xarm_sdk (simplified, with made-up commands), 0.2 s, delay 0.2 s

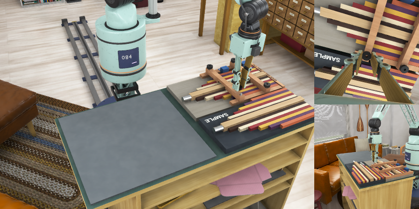R 750 328 115, 0 0 -100, -21 98 0, 28. Camera 1735 -456 927, -74 29 -61, 37 93 0
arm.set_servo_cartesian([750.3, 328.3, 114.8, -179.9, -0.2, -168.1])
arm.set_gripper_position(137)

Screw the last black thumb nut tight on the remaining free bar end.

arm.set_servo_cartesian([767.7, 332.6, 105.8, -179.9, 0.0, -168.6])
arm.set_gripper_position(98)
